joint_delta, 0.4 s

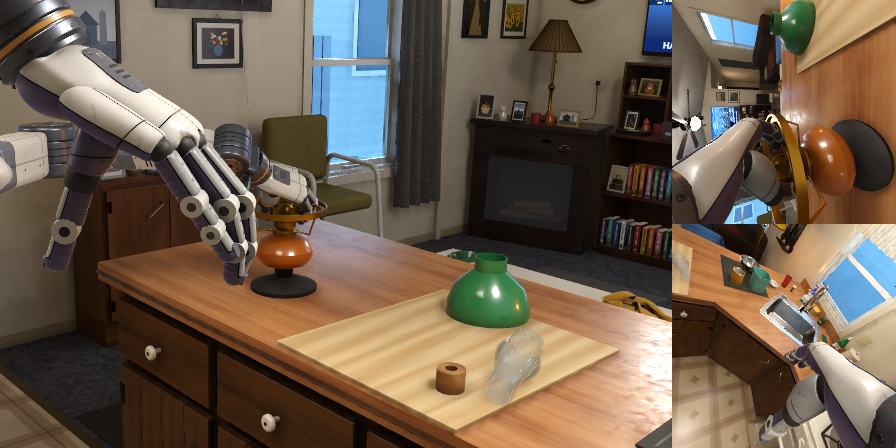R joints 2 124 27 110 112 -69 34, 459 -335 1293, 0 0 -100, 100 0 0, 96, tips 15 -12 123, 21 106 124, 4 106 125, -13 107 122, -28 104 102. L joints 41 87 -40 90 42 -58 5, 516 706 1064, -5 68 -73, -100 -9 -1, 52, tips 14 -12 124, 24 -77 125, 6 -80 125, -10 -43 56, -22 -42 50. Torso joints 720. Base. Camera 566 -842 1449, 3 97 -25, 100 -2 3

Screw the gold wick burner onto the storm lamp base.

R499501501499500500500500 L456591463500687714321485t503471495i498515497m500515496r499501501l500500500 B500500500
